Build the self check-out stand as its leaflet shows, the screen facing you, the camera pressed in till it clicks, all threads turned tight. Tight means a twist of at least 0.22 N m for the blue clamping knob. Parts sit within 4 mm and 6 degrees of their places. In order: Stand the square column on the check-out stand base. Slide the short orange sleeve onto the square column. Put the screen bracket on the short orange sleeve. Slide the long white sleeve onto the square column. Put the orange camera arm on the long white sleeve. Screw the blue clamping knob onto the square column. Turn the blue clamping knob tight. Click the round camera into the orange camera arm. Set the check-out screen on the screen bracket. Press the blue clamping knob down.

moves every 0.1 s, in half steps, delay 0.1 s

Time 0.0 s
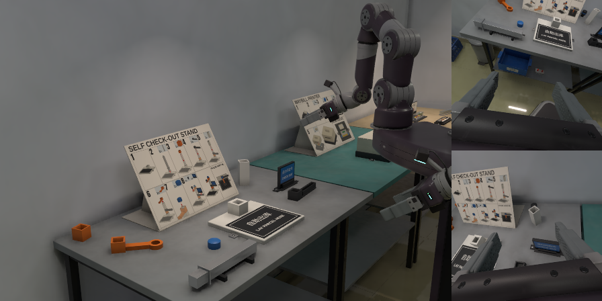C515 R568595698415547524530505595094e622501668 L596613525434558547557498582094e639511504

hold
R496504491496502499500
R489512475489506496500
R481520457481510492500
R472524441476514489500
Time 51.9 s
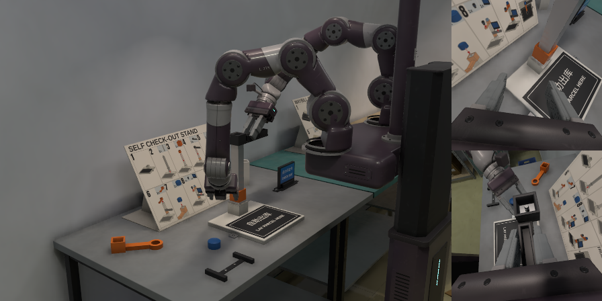C515 R514597645455571446422499563025e587512653 L494638612507566575600500491067e503531567

R504542501
R504556501
R504564501
R502566500
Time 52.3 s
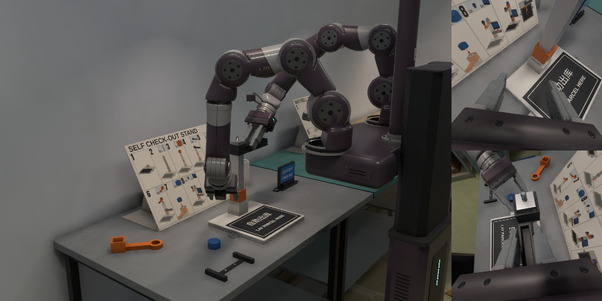C515 R513607645456571445422500563026e584517654 L494638612507566575600500491067e503531567

R504566501
R504566501
R504566501
R504566501
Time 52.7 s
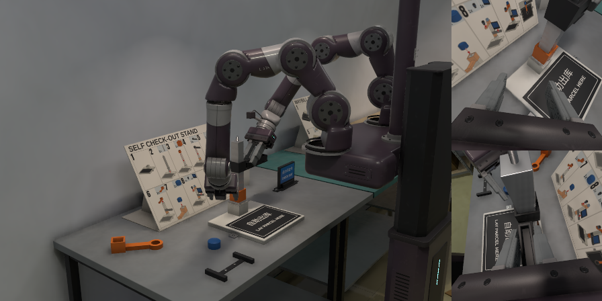C515 R513622645456571445422500563026e579527657 L494638612507566575600500491067e503531567

R504562501
R504548501
R504532501
R502522500
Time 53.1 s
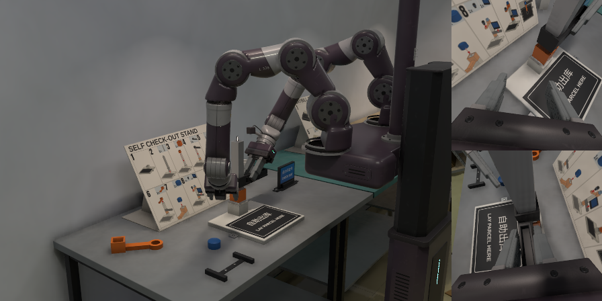C515 R513634645455571445422500563025e576537659 L494638612507566574600500491067e503531567

R502518498
R504510499
hold
R502504498
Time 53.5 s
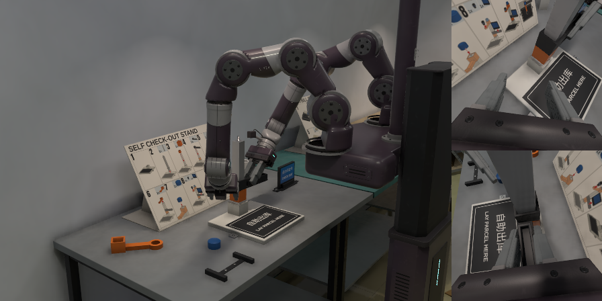C515 R514637645455570445422499563025e575540659 L495638612507566575600500491067e503531567

hold
R502504498500500498523
R502502498
R500498498
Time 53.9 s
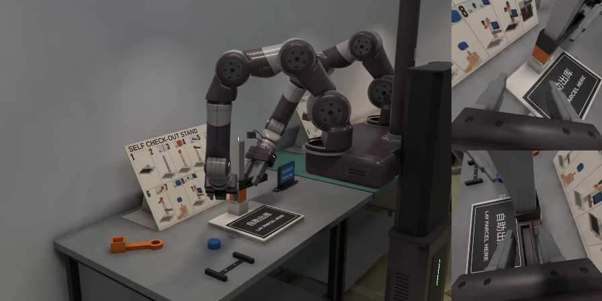C515 R514638645455571445422500563049e575540659 L494638612507566575600500491067e503531567

hold
hold
hold
hold
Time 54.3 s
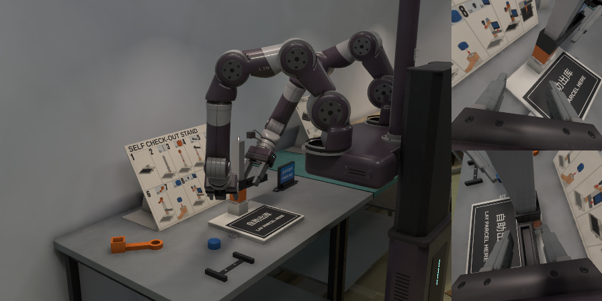C515 R513638645455571445422500563048e575540659 L494638612507566575600500491067e503531567

R512482513
R523464525
R529458537500502500500
R531458548500504500500
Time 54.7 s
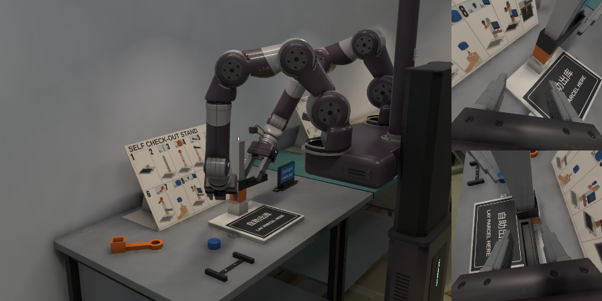C515 R516633648455571446423499563048e577537660 L494638612507566575600500491067e503531567

R524470569498510502500
R518486588498518502500
R513496601500522502500
R511500603500524502500
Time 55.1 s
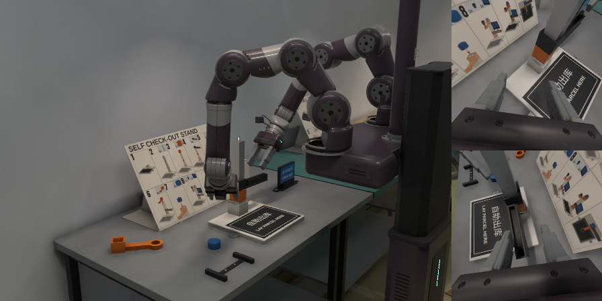C515 R521628665449570450430499571048e583532667 L494638612507566575600500491067e503531567

R512500605500526502500
R512500607500526502500
R512506605500526500500
R510512605500528500507
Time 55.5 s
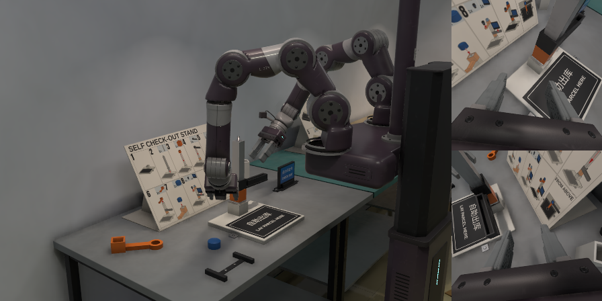C515 R523628688440569460444499583048e587535676 L495638612507566575600500491067e503531567

R506522604500530502500
R503534599500532502514
R501546592500534502500
R496550583502534502504
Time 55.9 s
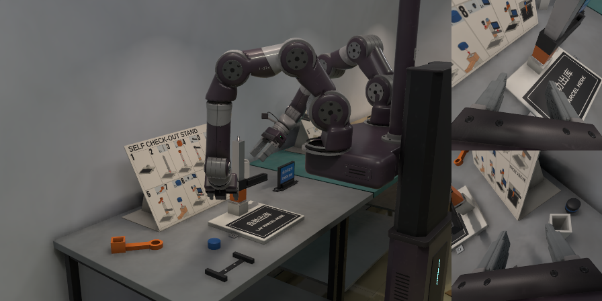C515 R524634710432568473463500593062e590543686 L494638612507566574600500491067e503531567

R496544567502528502500
R500532547502520502500
R501516525
R500504508502506500500
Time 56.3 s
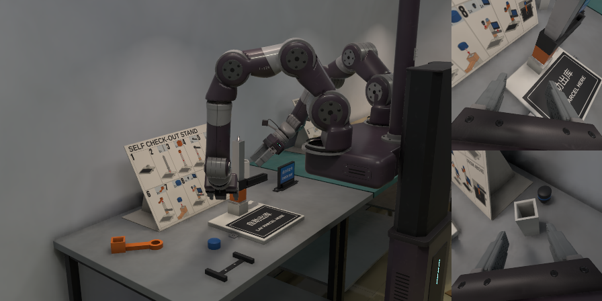C515 R523643722427567484479501598066e590554691 L495638612507566574600500491067e503531567

hold
hold
R502498498
hold
R493506496500498500500
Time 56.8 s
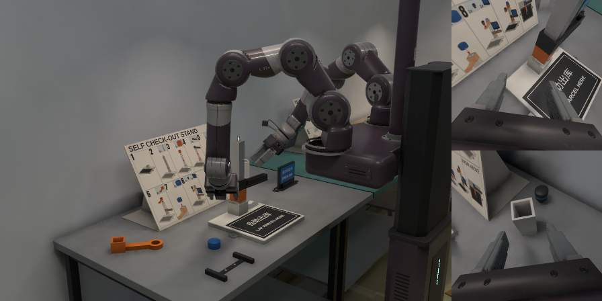C515 R523643723427567486481500598066e590554691 L495638612507566575600500491067e503531567

R473520492500496500500
R459534491500496500500
R455542490
R459538489
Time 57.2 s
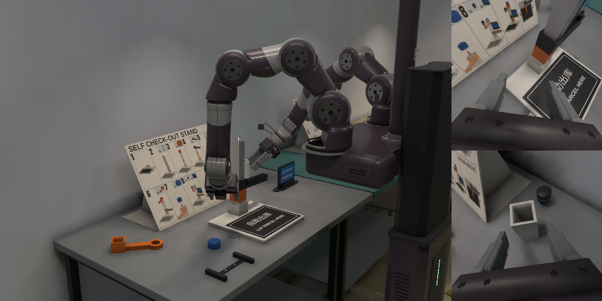C515 R518648722428567484479500598066e587560691 L495638612507566574600500491067e503531567

R469528491
R481516494
R493506496
hold
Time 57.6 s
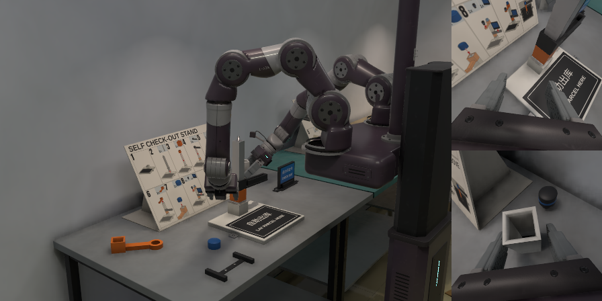C515 R510654720428567484478500598066e583568690 L494638612507566574600500491067e503531567

hold
R502498500502500500460
R502498500500500500460
R502498498500500502460
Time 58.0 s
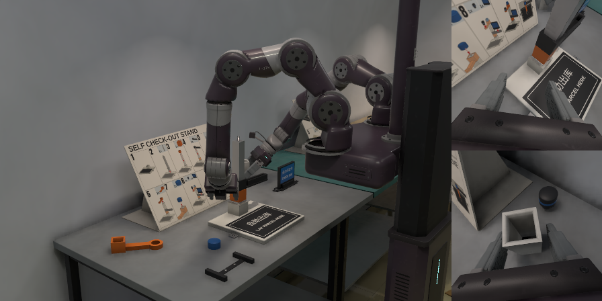C515 R510655720428567484479499598062e583568689 L495638612507566575600500491067e503531567

R502498498500500502490
R502498498500500500490
R502498498500500500490
hold
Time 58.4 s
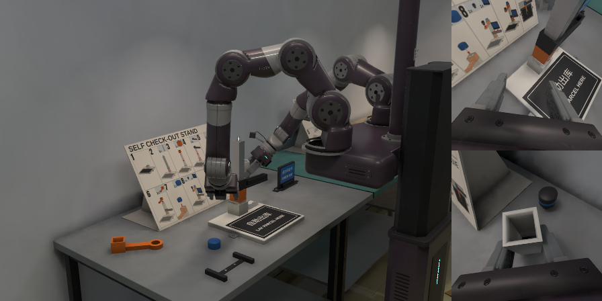C515 R510655720427567484479500598045e583568690 L495638612507566575600500491067e503531567

hold
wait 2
R502476498
R503452497
R506436481500496500500
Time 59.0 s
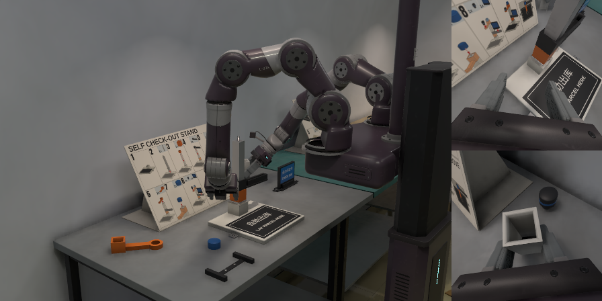C515 R510653720427567484479500598045e583567689 L494638612507566574600500491067e503531567

R510430461500490500500
R515432440500486500500
R519436422498482500500
R521438414498480500500
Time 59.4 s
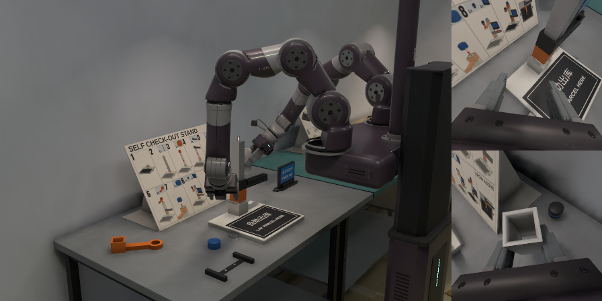C515 R512639712428567481474499597045e584551686 L495638612507566575600500491067e503531567

R521438412498480500500
R523438413498480500500
R523438413498480500500
R523438413498480500500e518444453
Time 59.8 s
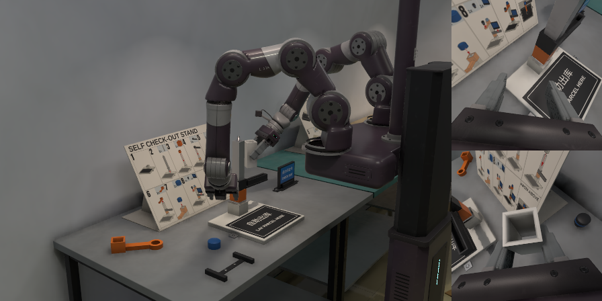C515 R517627694431567472461499592045e587536677 L494638612507566575600500491067e503531567

R521438412498478500500
R521438412498480500500
R523438413498480500500
R523438413498480500500
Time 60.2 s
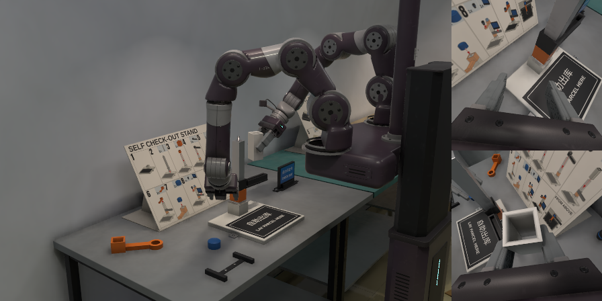C515 R521614675436567463449499586045e591523666 L494638612507566575600500491067e503531567

R522436415498480500500
R522438415498480500500
R521438414498480500500
R522438415498480500500
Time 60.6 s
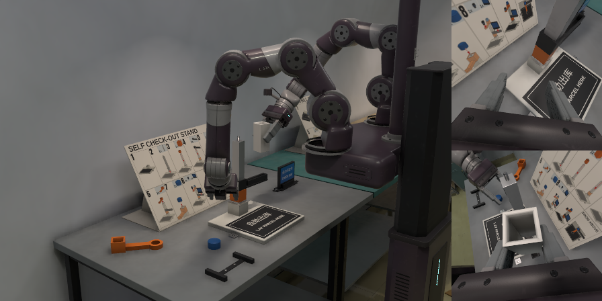C515 R525601657442567454438500579045e597512655 L494638612507566575600500491067e503531567

R522438415498480500500
R522438415500480502500
R521442421498480502500
R516452436498484500500
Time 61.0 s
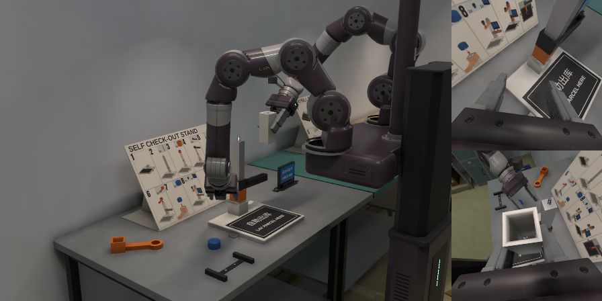C515 R530588639448567447428499569045e604502645 L494638612507566575600500491067e503531567

R512464454498490500500
R507480475498494500500
hold
hold
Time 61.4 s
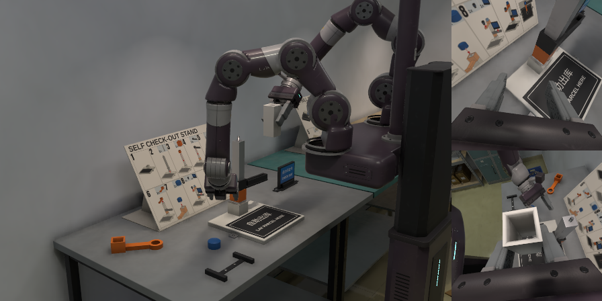C515 R532581628453567443423500563045e606496642 L494638612507566575600500491067e503531567

hold
R484498507
R463496512
R441496518
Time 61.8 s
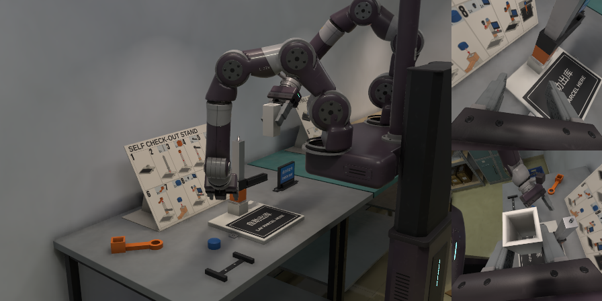C515 R530581629453567442422500563045e605496643 L495638612507566575600500491067e503531567

R430496522
R426496523
R426496523
R437500519
